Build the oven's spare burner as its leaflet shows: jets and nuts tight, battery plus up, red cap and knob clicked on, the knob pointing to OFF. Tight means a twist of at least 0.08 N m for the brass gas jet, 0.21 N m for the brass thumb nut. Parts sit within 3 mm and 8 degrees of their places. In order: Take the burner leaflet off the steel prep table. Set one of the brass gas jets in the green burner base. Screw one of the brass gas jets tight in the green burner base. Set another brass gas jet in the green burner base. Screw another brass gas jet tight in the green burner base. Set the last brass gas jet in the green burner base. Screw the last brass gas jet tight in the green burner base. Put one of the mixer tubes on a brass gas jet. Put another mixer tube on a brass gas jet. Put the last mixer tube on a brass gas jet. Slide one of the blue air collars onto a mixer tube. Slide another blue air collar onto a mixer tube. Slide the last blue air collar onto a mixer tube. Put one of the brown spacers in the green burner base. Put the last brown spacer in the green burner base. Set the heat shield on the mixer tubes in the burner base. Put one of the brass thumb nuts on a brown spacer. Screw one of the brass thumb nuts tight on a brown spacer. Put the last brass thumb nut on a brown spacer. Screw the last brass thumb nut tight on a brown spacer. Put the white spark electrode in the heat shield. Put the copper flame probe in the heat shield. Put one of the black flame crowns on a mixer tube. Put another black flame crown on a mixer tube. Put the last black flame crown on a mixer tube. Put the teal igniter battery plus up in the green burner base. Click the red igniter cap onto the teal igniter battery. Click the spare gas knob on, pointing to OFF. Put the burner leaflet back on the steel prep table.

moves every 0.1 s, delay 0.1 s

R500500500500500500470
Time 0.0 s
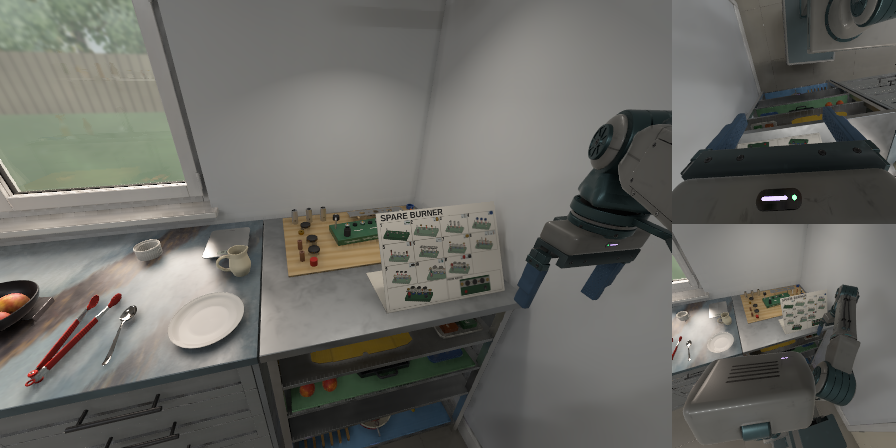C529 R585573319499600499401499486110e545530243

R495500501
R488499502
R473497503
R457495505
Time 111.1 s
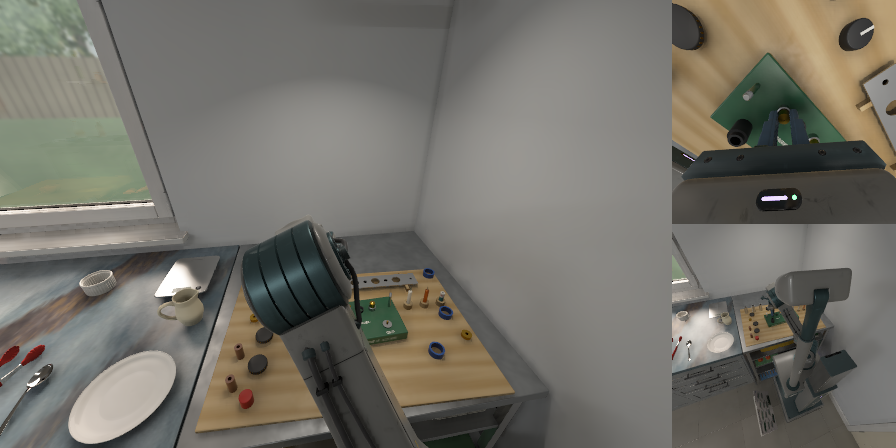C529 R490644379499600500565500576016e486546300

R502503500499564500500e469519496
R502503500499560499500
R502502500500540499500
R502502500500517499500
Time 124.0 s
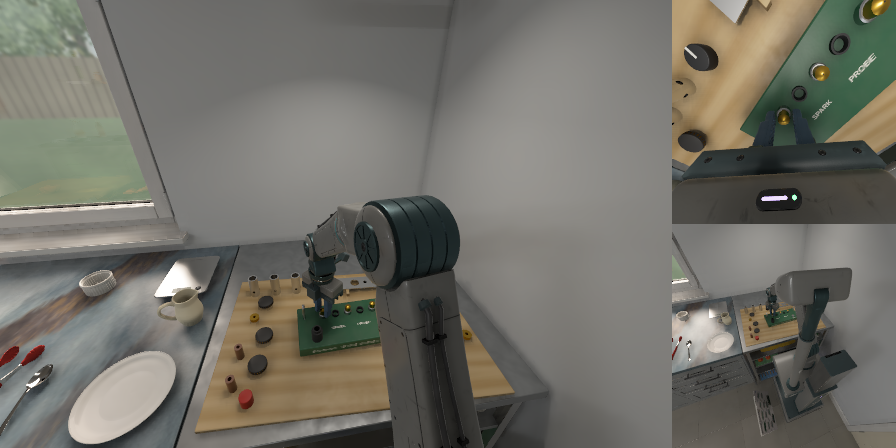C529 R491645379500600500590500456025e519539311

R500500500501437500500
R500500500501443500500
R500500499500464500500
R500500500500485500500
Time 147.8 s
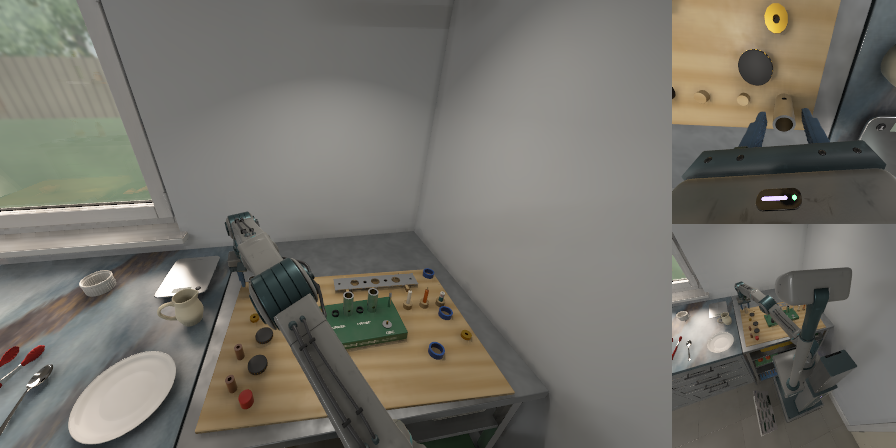C529 R431644410497600509403500474041e477578329

hold
R501499500500500500500
R500493500
R502485499
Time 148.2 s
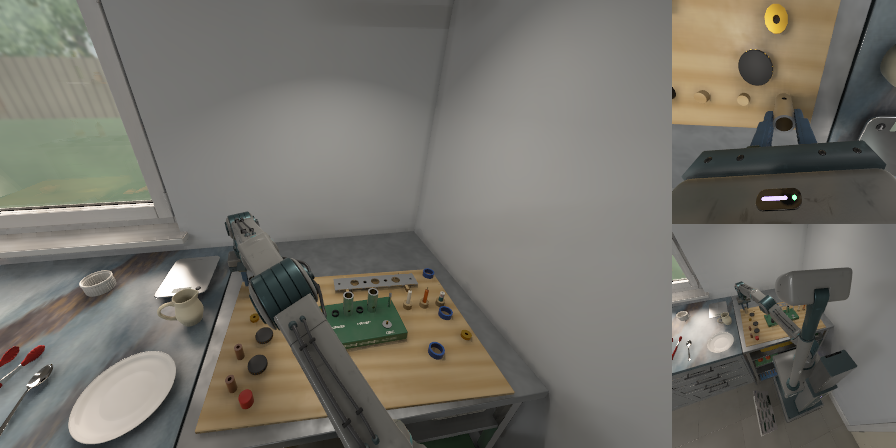C529 R431644410497600509403500474028e477578329

R510478495
R521476490
R536476482500499500500
R548476475500498500500
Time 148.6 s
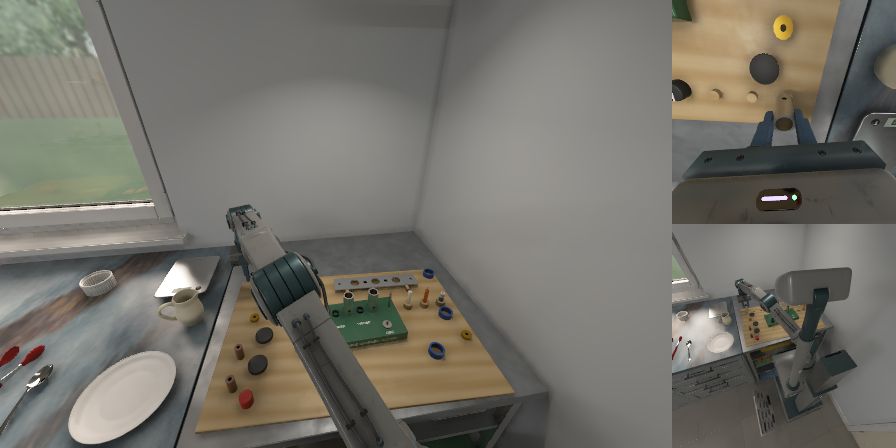C529 R436636407497600509403500474028e482566324

R555475470500498500500e529447464
R557474470500498499500
R557475470499498499500
R558475471499498499500
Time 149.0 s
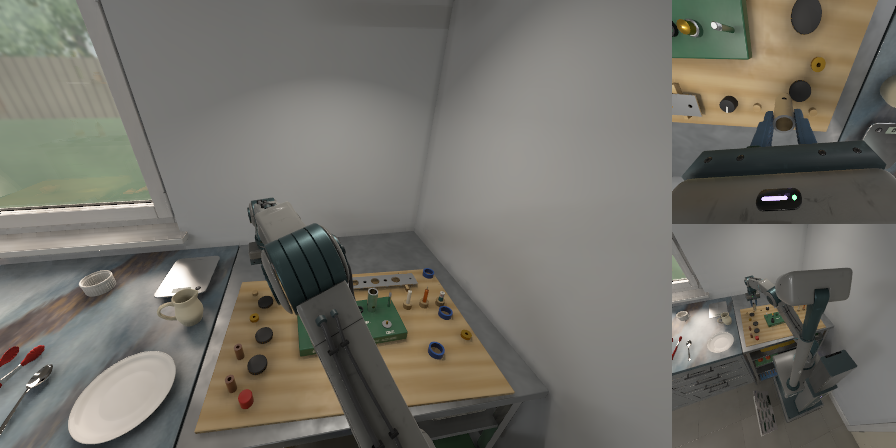C529 R458626396497600509404500471028e495546309

R558476471499498499500
R554479472500498499500
R548490475500498499500
R541503480
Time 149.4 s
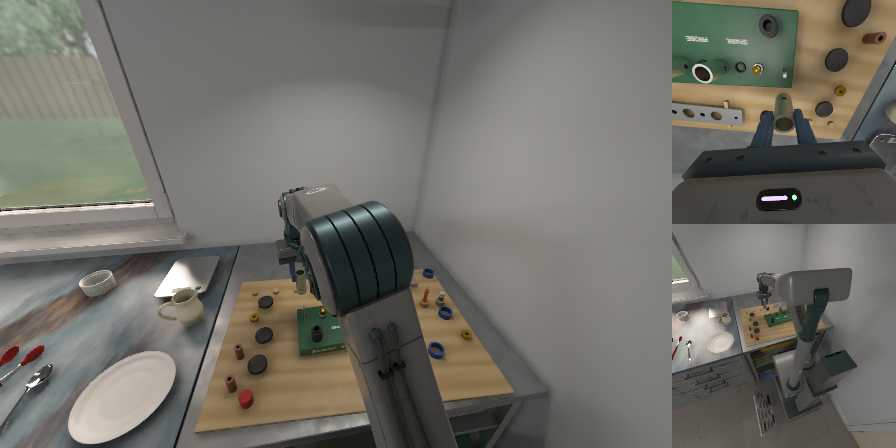C529 R480617384497600509405500468028e509535297

R527517487499499500500
R514525493
R506524497
R502516499
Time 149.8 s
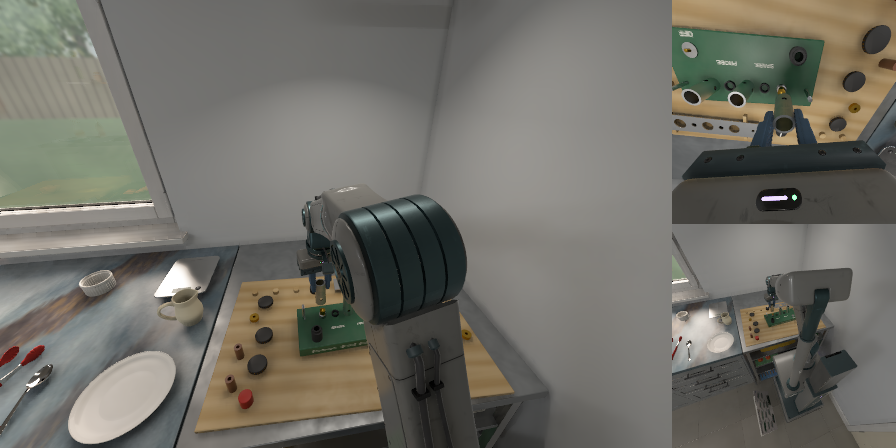C529 R489623379496600508406499467028e512533295

R500507500
R500502500
R500500500
hold
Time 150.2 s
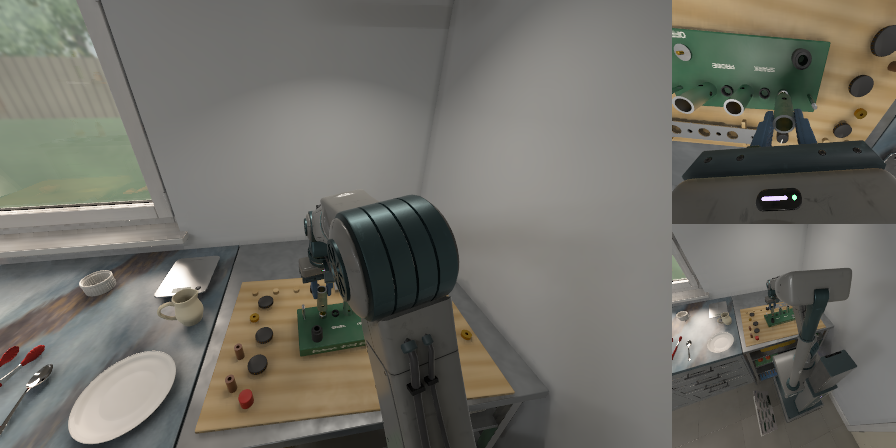C529 R490628379497600508406500467028e511534296

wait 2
R500505500501500500500
R501510500
R501514500
R501513500
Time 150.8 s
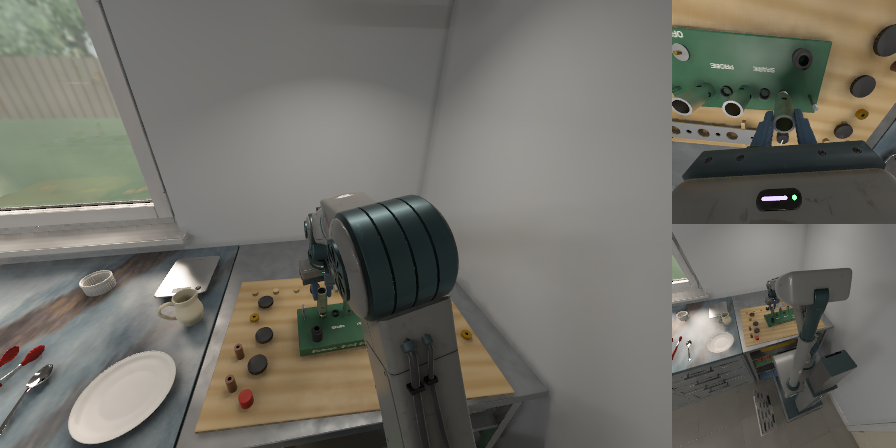C529 R490630379497600509406500467028e511534297

R500512500
R500510500
R500509500
R500507500
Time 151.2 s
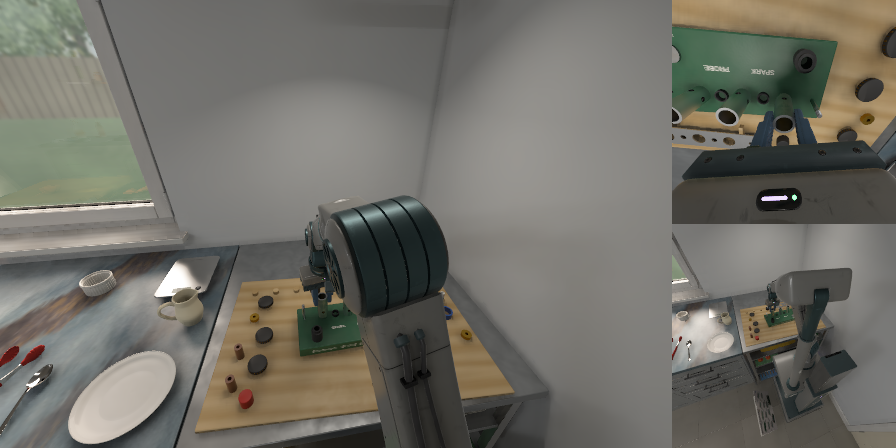C529 R490635379497600509406500467028e510535298

R500504500
hold
hold
R500500500500500500513
hold
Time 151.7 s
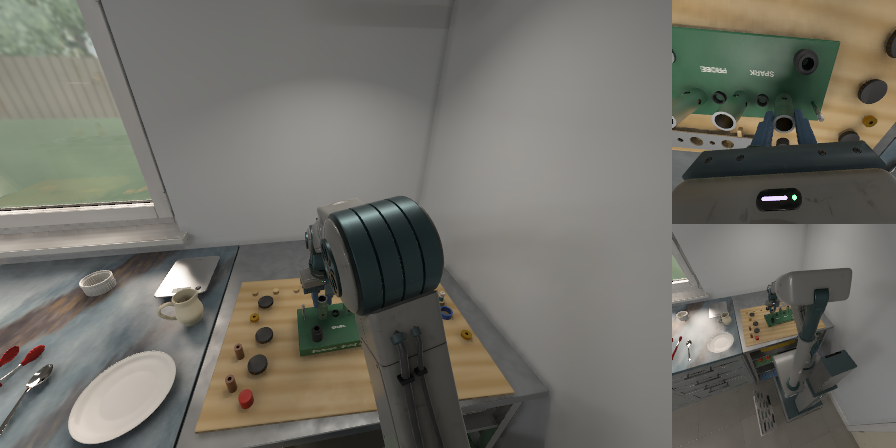C529 R490636379497600509406500467028e510535299

hold
hold
R501496500
R501490500
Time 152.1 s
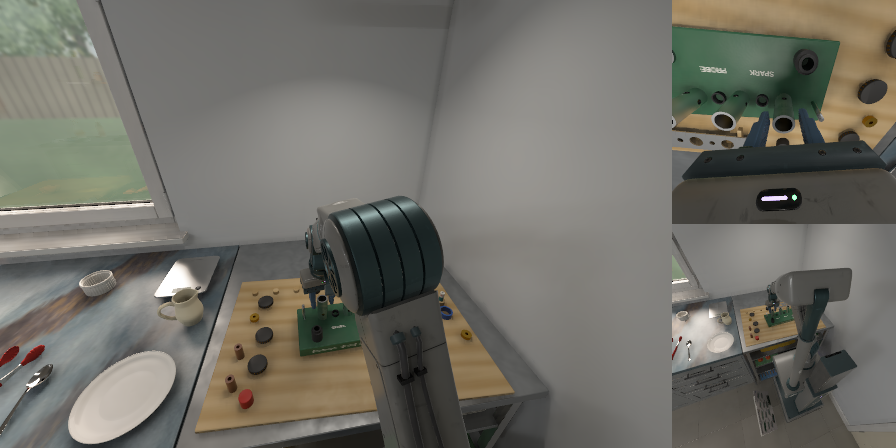C529 R490636379497600509406500467041e510535298

R503480499
R508470497500499500500
R520471494500499500518
R536483490499499499500
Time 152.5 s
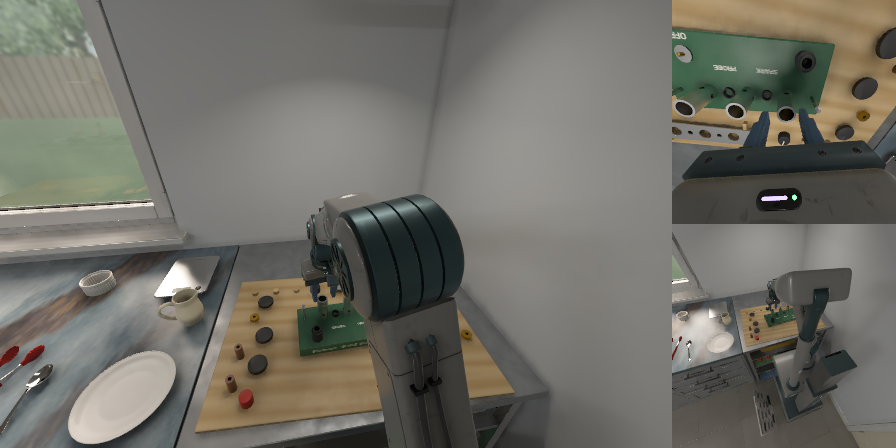C529 R494626378497600509406500466043e514533294

R549499485498499499500
R556510483497499499500
R560515481498498499500
R561517481498498499500
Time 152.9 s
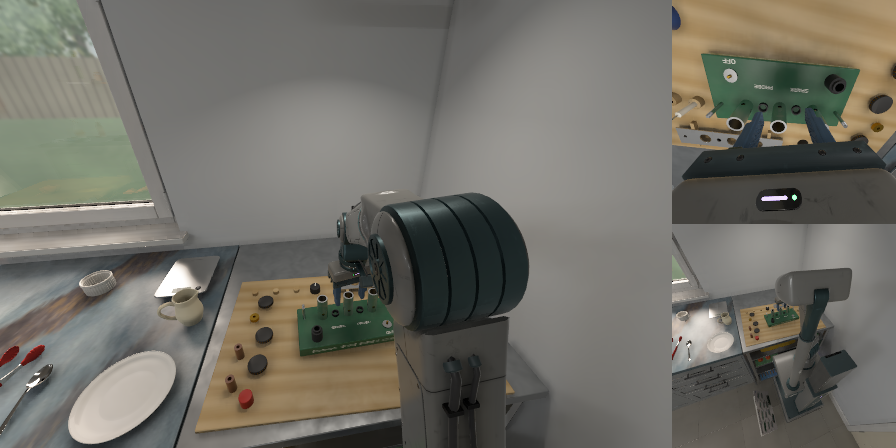C529 R515628371498600506407500464059e522530289

R561517481498498499500
R562517481497499498500
R562517481497498498500
R562517481
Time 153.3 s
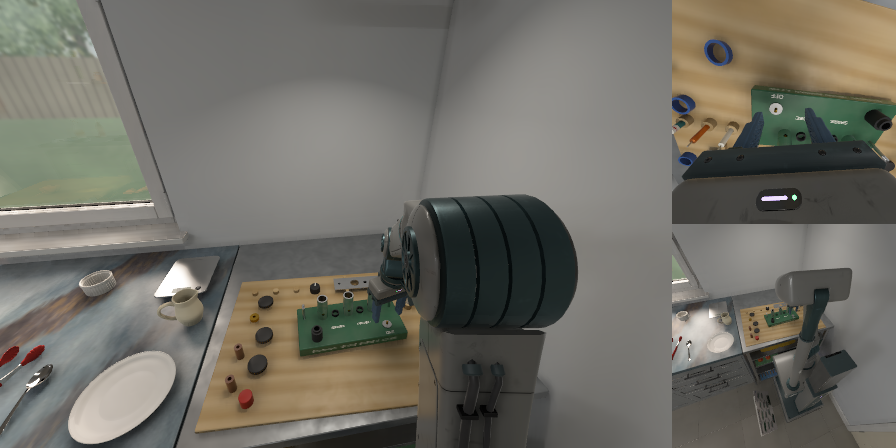C529 R540635363499600503408500462059e527529288

R559516482498499499500e507502509
R555515483498499499500
R544515486
R533518490499499499500
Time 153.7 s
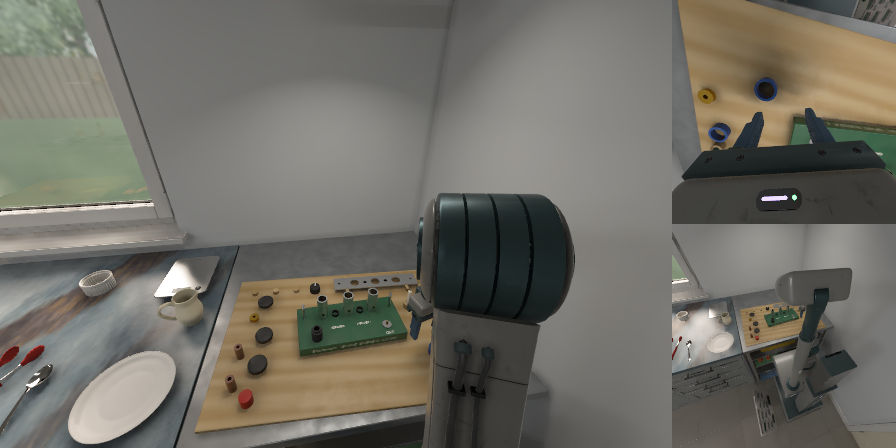C529 R562642356499600501408499460059e531530292

R520519494
R508516498
R502509499
R500504500
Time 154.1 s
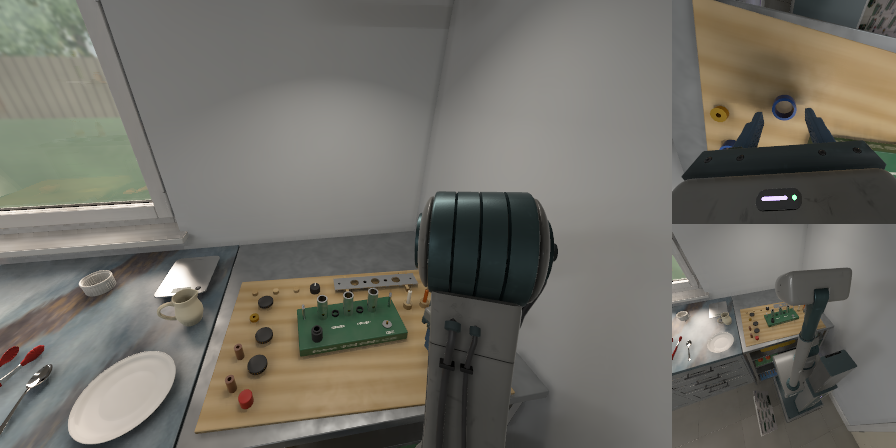C529 R567648355500600500409500460059e532532298

R500501500
hold
hold
hold
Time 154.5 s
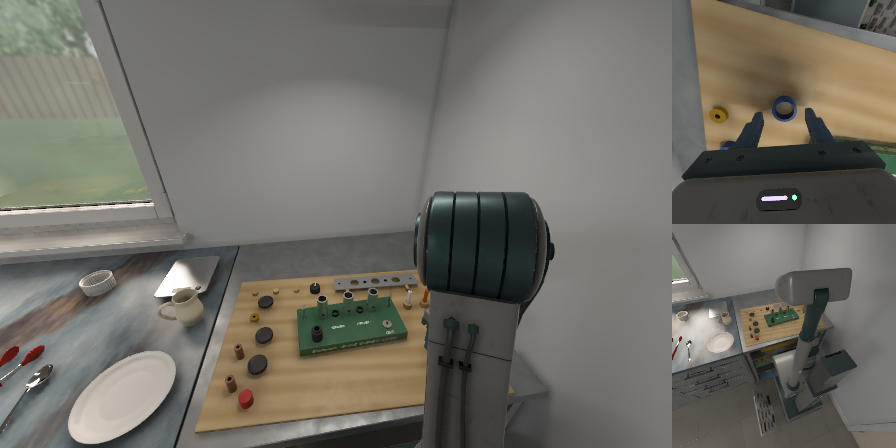C529 R567648355500600500408500460059e532532298

hold
R500509500
R499517500
R499519500
R500514500
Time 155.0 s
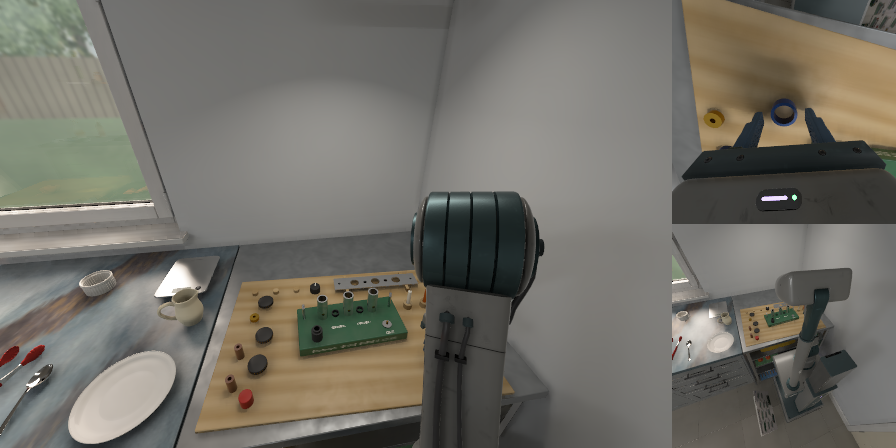C529 R567652355500600500408500460059e532533300

R501508500500500499500
R500504500500501500460
R499501500500500500460
R500500499500500500460
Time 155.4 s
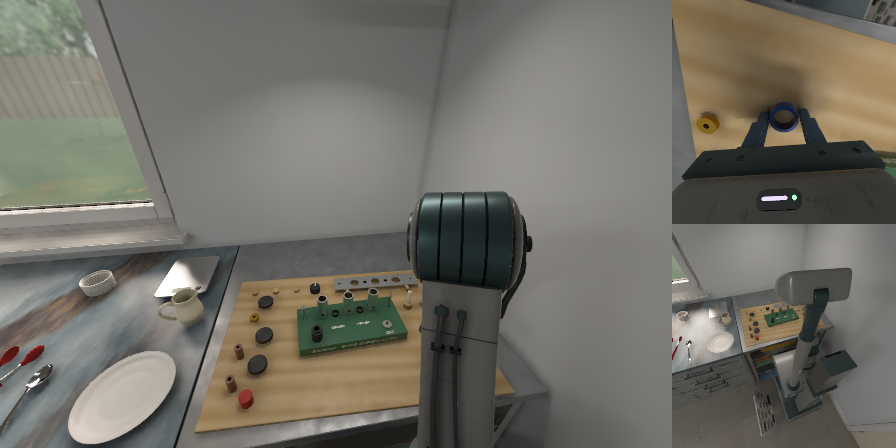C529 R567655355500600500408500460039e532534303

R500500500500500500490
R500499500500500500490
R500492500500500500490
R498484501
R491472503500498500500
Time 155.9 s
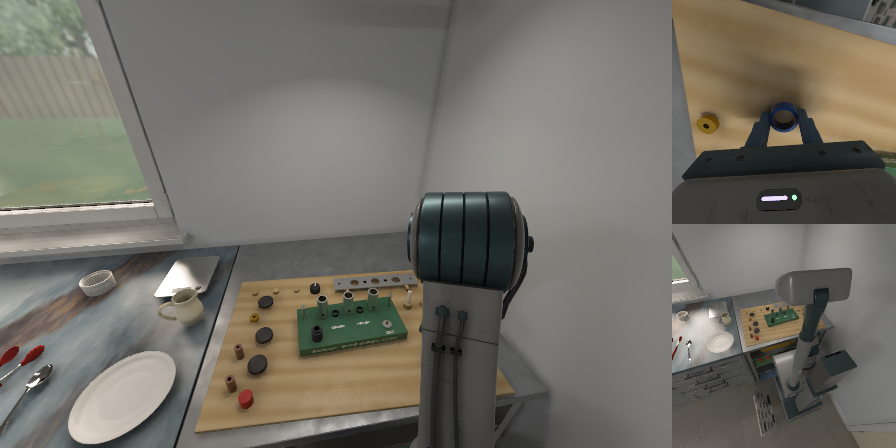C529 R567654355500600500408500460039e532533301

R480464507501494500500
R463465512502490501500
R449471516503488502500
R441476519503486502500
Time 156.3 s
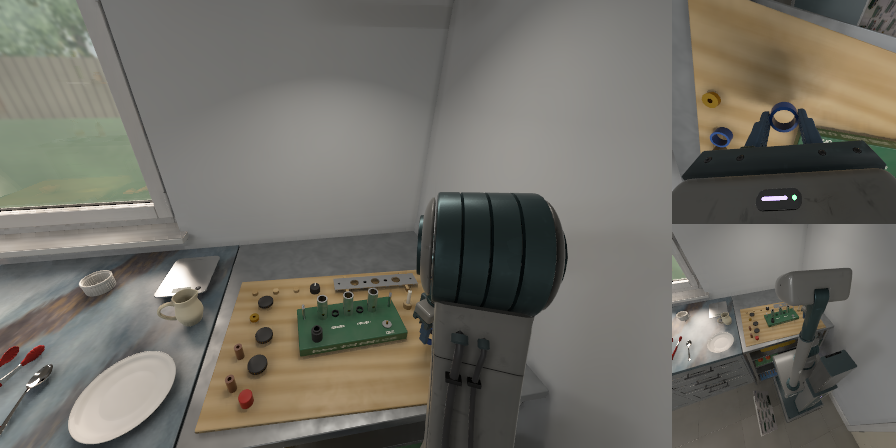C529 R556641358499600502413500451039e530530290

R439477519503484503500
R438478519503482503500
R438478520503481503500
R438478519503481504500
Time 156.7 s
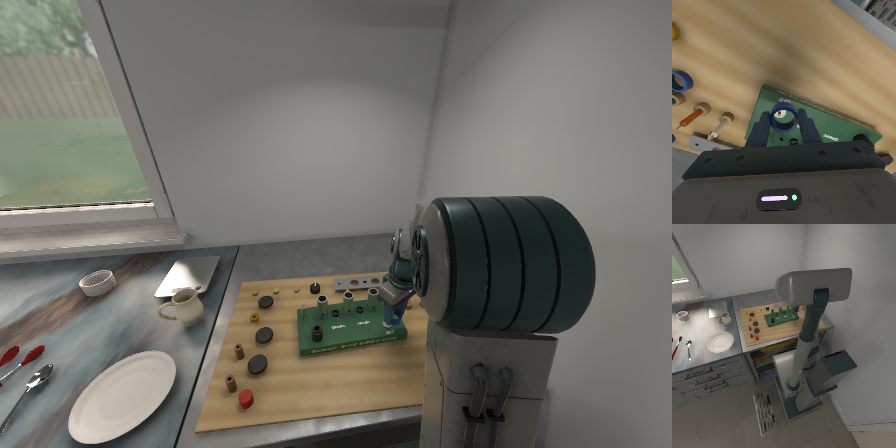C529 R535632365496600505424500436039e527529287

R438477519503482504500
R440478518503484504500
R442480518502485504500
R449487516502487503500
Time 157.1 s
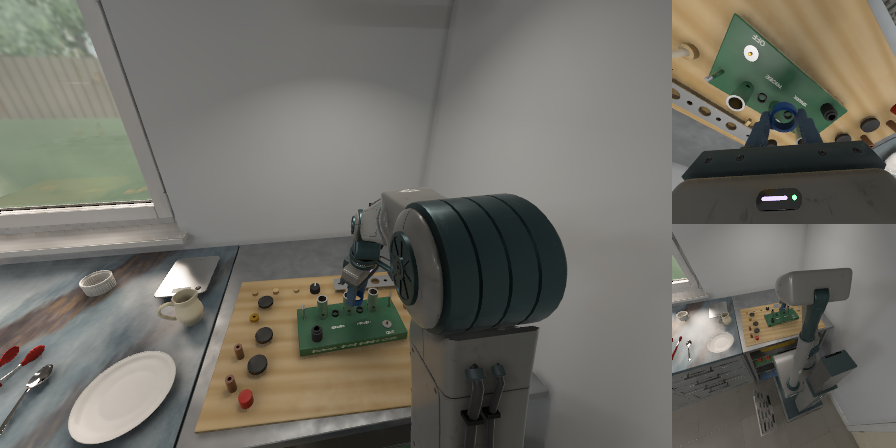C529 R507622374489599508444500417039e522530289

R457497513501489503500e484506513
R471511508501492502500
R483521505501495501500
R493521503
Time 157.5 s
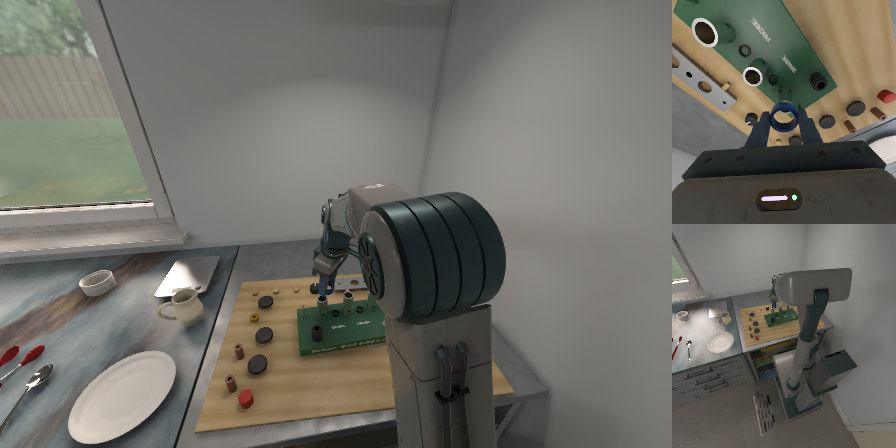C529 R492623378485599507457500410039e517532295

R498515501
R500507500
hold
hold
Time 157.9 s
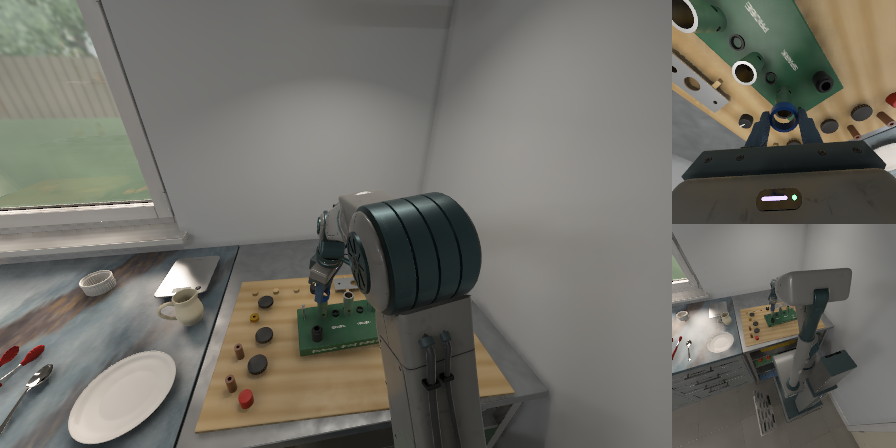C529 R490628379485599508457500410039e516533296

hold
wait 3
R500503499500500501500
R500505499
R500505500
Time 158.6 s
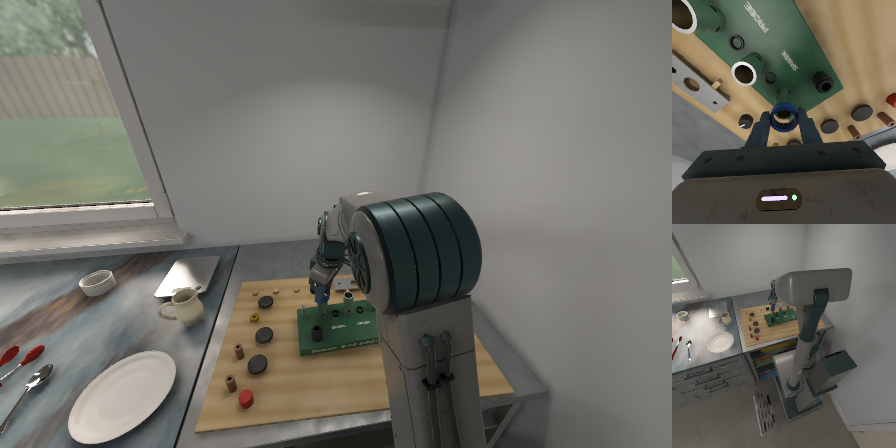C529 R491629379484598508457500410039e516533297

R499503501
R498502501499500499500
R498502500499500498500
R500503500498500496500
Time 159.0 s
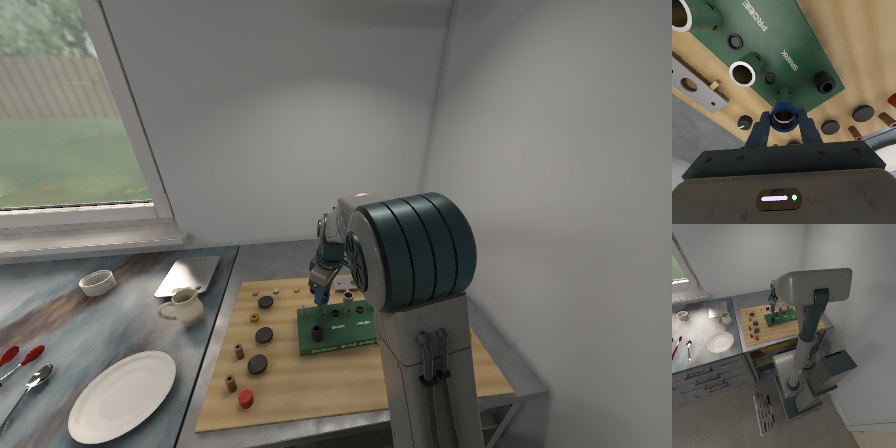C529 R490630379485599507457500410039e515534298

R501503500498500495500
R501502500498500496500
R500501500
hold
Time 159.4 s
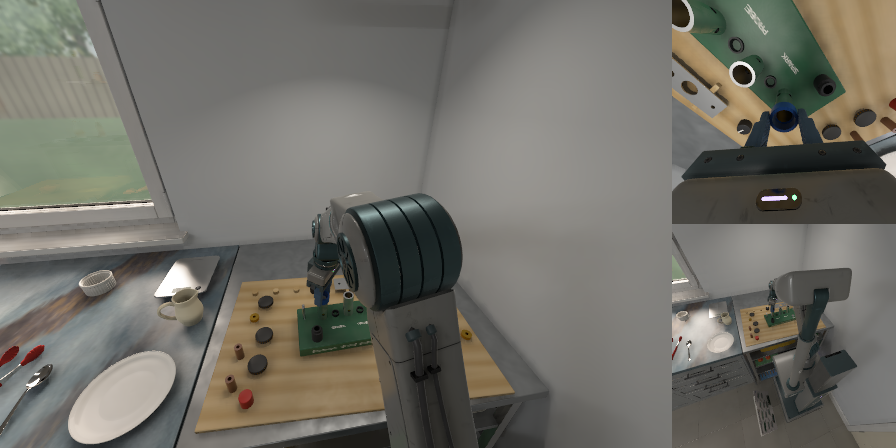C529 R490631379490599504457500410039e513535299

hold
R500502500499500497500
R500504500498500494500
R499509500497500493500
R499512499497500494500
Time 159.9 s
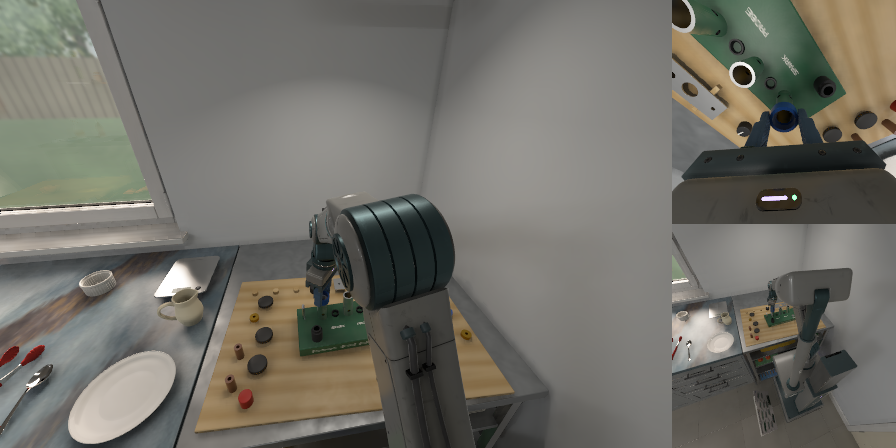C529 R490632379494600503457500410039e512535300

R500517499
R501520500
R501525500
R500527500
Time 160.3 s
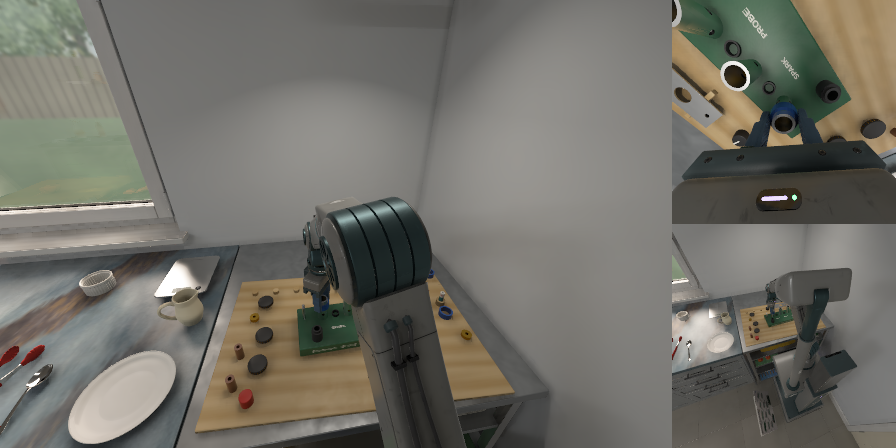C529 R490638379500600500457500410039e509538304

R500522500
R500514500500500500510
R500506500
hold
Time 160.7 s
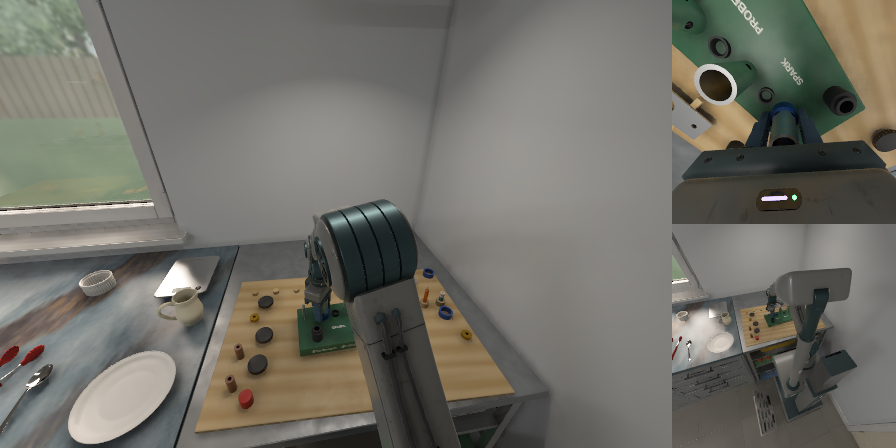C529 R490647379500600500457500410049e507540307

hold
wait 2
R501492500
R501482500
R500466500
